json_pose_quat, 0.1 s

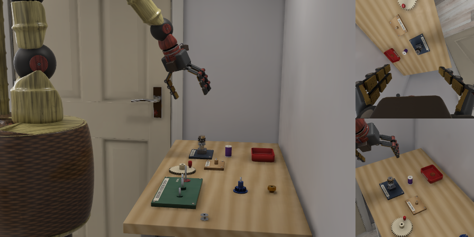R 598 -84 242, 45 -8 -89, -31 92 -24, 132. Base. Camera -414 -1369 453, 58 79 -18, 81 -59 0
{"arm": {"position": [0.598, -0.084, 0.242], "rotation": [0.222, -0.183, 0.954, -0.082], "gripper": 0.132}, "base": [0.000, 0.000, 0.000]}

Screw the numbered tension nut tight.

{"arm": {"position": [0.596, -0.083, 0.248], "rotation": [0.235, -0.190, 0.949, -0.087]}}
